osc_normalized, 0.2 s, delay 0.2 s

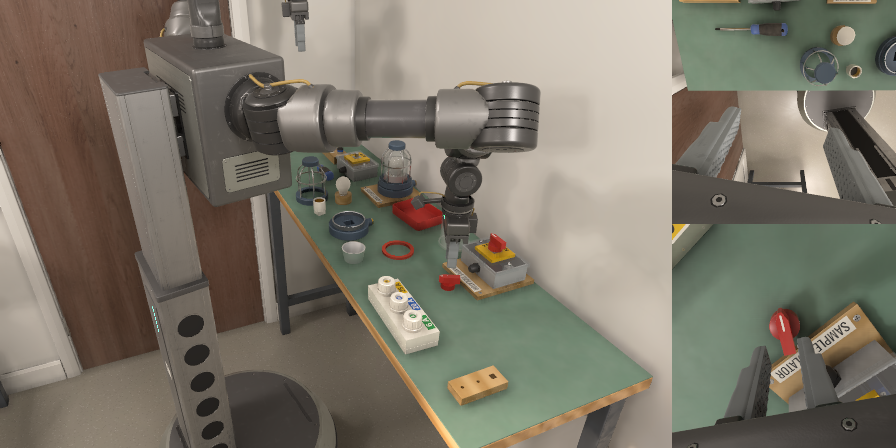R 428 -362 931, 0 0 -100, 61 79 0, 24. L 418 310 1298, 1 0 -100, -38 -92 0, 72. Base. Camera -289 -1056 1585, 44 74 -50, 85 -52 -2

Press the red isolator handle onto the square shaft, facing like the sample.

[0.001, 0.002, -0.045, 0.000, 0.000, 0.000, 0.55, 0.000, 0.000, 0.000, 0.000, 0.000, 0.000, -0.31, 0.000, 0.000, 0.000]
